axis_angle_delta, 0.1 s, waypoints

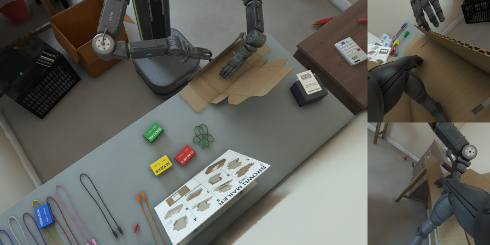R 442 -89 819, 5 12 -99, 39 91 13, 81, tips 12 -31 89, 18 110 90, 3 111 91, -21 101 94, -28 105 70. L 573 38 778, 0 -2 -100, -1 100 -2, 81, tips 14 32 89, 18 -110 90, 4 -111 91, -11 -111 87, -26 -105 69. Base. Camera 981 -598 1939, -26 21 -94, 60 80 1

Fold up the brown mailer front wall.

right position: -1.6 0.0 -0.4; rotation: 0.94 -0.34 0.02 2.2; thumb: 0.0 0.0 0.0; index: 0.0 0.0 0.0; middle: 0.0 0.0 0.0; ring: 0.3 0.6 -0.3; little: 0.2 0.0 -0.1
left position: -0.1 0.0 -0.8; rotation: 0.95 0.32 0.06 0.4; thumb: 0.2 -0.5 0.5; index: 0.0 0.0 0.1; middle: 0.1 0.6 0.4; ring: 0.0 0.0 0.0; little: 0.0 0.0 0.0
base: 0.0 0.0 0.0
